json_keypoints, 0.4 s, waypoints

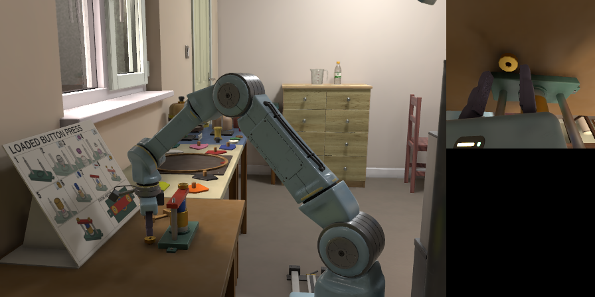R 564 -226 45, 1 0 -100, 32 -95 0, 42. Camera 216 930 491, 12 -97 -19, -99 -12 -1
{"arm": {"points": [563.8, -226.3, 165.4, 554.7, -197.3, 45.3, 574.1, -255.7, 45.5]}}

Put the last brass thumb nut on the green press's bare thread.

{"arm": {"points": [562.7, -222.6, 139.1, 553.6, -193.6, 19.0, 573.1, -252.0, 19.2]}}
